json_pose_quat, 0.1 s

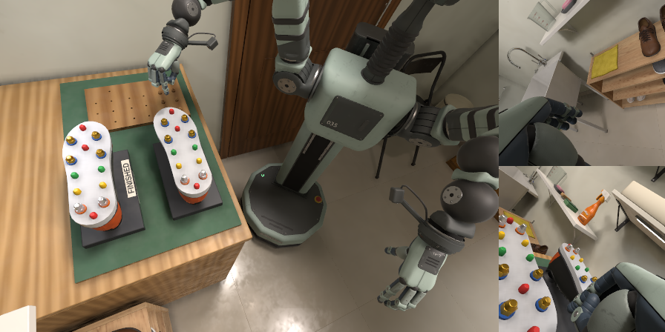R 335 -490 251, 30 8 -95, 95 -12 29, 0, tips 18 37 68, 15 40 104, 5 37 63, -9 34 56. L 546 136 249, 0 0 -100, -100 0 0, 81, tips 13 10 103, 18 -89 104, 3 -89 105, -11 -90 102. Base. Camera 750 -158 737, -53 -8 -84, -38 91 15
{"right": {"position": [0.335, -0.490, 0.251], "rotation": [0.072, 0.736, 0.659, 0.140], "gripper": 0.000, "thumb": [0.018, 0.037, 0.068], "index": [0.015, 0.040, 0.104], "middle": [0.005, 0.037, 0.063], "ring": [-0.009, 0.034, 0.056]}, "left": {"position": [0.546, 0.136, 0.249], "rotation": [0.001, 0.707, -0.707, -0.001], "gripper": 0.081, "thumb": [0.013, 0.010, 0.103], "index": [0.018, -0.089, 0.104], "middle": [0.003, -0.089, 0.105], "ring": [-0.011, -0.090, 0.102]}, "base": [0.000, 0.000, 0.000]}

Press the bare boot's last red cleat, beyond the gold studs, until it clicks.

{"right": {"position": [0.335, -0.511, 0.284], "index": [0.015, 0.040, 0.105], "middle": [0.006, 0.037, 0.063]}, "left": {"position": [0.545, 0.136, 0.249], "rotation": [0.000, 0.707, -0.707, 0.000]}}
